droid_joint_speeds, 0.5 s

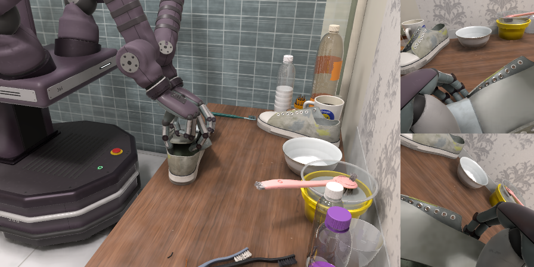R joints -20 44 -26 115 -3 -13 -8, 607 -234 88, 0 -7 -100, 98 17 -1, 45, tips 14 7 139, 24 68 141, 6 66 140, -9 32 69, -22 32 62. L joints 7 64 30 110 37 -44 -27, 568 -68 34, 11 -49 -87, -97 -23 0, 96, tips 15 13 140, 21 -99 140, 4 -97 141, -13 -93 136, -28 -96 121. Torso joints 228. Camera 879 -966 521, -26 85 -46, 96 29 0

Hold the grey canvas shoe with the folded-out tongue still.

[-0.01, -0.01, -0.01, 0.00, 0.00, 0.02, 0.00, 0.64, 0.000, 0.000, 0.000, 0.001, -0.002, -0.001, 0.000, -0.001, 0.000, 0.000, 0.000, -0.002, 0.000, 0.000, -0.002, 0.00, 0.00, 0.00, 0.00, 0.00, 0.00, 0.00, 0.29, 0.000, 0.000, 0.000, 0.000, 0.000, 0.000, 0.000, 0.000, 0.000, 0.000, 0.000, 0.000, 0.000, 0.000, 0.000, 0.000]
